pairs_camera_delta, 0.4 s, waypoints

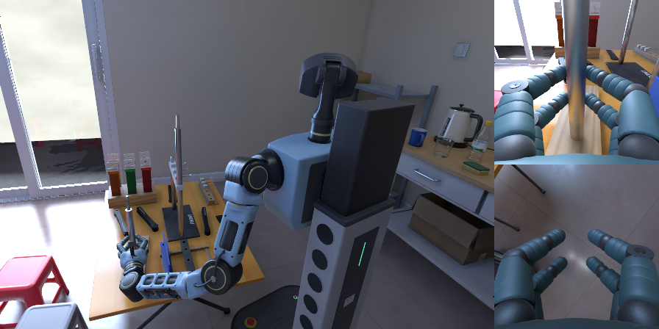R 249 1 1536, -42 70 57, 54 -31 78, 24, tips 19 -20 131, 19 20 131, -19 20 131, -19 -20 131. L -421 286 1092, -35 -40 85, 93 -8 35, 15, tips 19 15 129, 19 -16 130, -19 -16 130, -19 16 130. Base. Camera 1303, 6 -91 -40

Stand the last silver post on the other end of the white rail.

R: position x=+0 y=+0 z=+0 grip=+1 thumb thumb_x=+0 thumb_y=+0 thumb_z=-1 index index_x=+0 index_y=+0 index_z=+0 middle middle_x=+0 middle_y=+0 middle_z=+0 ring ring_x=+0 ring_y=+0 ring_z=+0 | L: position x=+4 y=-53 z=-14 rotation rx=+0.2 ry=+0.9 rz=+0.4 grip=-15 thumb thumb_x=+0 thumb_y=-21 thumb_z=-10 index index_x=+0 index_y=+32 index_z=-19 middle middle_x=+0 middle_y=+34 middle_z=-20 ring ring_x=+0 ring_y=-32 ring_z=-19 | base forward=+0 left=+0 turn_left=+0.0
